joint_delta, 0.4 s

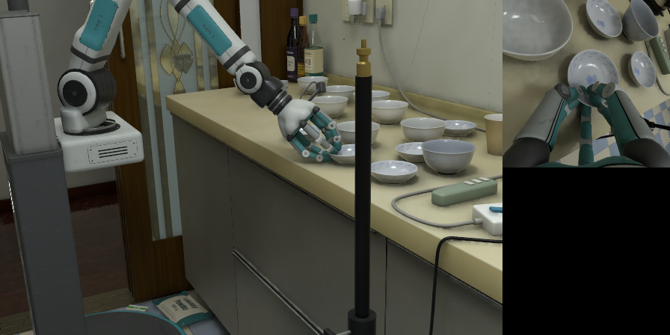R joints 41 20 121 1 -8 108, 534 -410 289, 55 -48 -68, -78 -58 -23, 15, tips 0 -13 147, 14 -5 147, 8 10 148, -11 15 147, -19 -6 147. Torso joints 564. Base. Camera -219 -1626 695, 39 87 -30, 91 -42 -5

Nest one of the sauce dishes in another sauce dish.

R500500500499499501485t500509500i493502499m494493501r500500500l500500500
